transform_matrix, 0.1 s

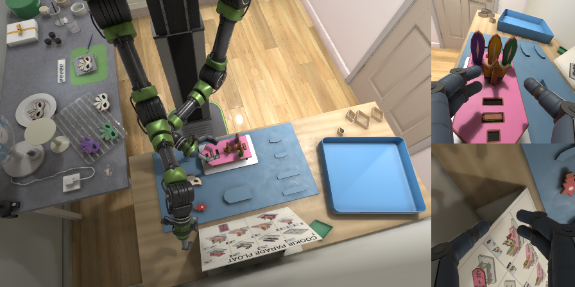R 837 -127 177, 25 9 -96, -90 39 -19, 36, tips 0 -27 146, 12 26 147, -12 26 147. L 500 45 137, 15 93 -34, 99 -12 12, 56, tips 0 37 145, 12 -36 147, -12 -36 146. Base. Camera 904 -37 1172, -38 8 -92, 23 97 -1
right matrix: -0.355 -0.902 0.247 0.837 -0.918 0.386 0.092 -0.127 -0.178 -0.194 -0.965 0.177; gripper: 0.036; thumb: 0.000 -0.027 0.146; index: 0.012 0.026 0.147; middle: -0.012 0.026 0.147
left matrix: -0.075 0.985 0.153 0.500 0.350 -0.117 0.929 0.045 0.934 0.123 -0.336 0.137; gripper: 0.056; thumb: 0.000 0.037 0.145; index: 0.012 -0.036 0.147; middle: -0.012 -0.036 0.146
base: 0.000 0.000 0.000

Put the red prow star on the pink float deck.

right matrix: -0.355 -0.902 0.247 0.837 -0.918 0.386 0.091 -0.126 -0.178 -0.194 -0.965 0.177
left matrix: -0.147 0.929 0.341 0.502 0.471 -0.237 0.850 0.038 0.870 0.286 -0.402 0.144; thumb: 0.000 0.037 0.146; index: 0.012 -0.037 0.147; middle: -0.012 -0.035 0.146
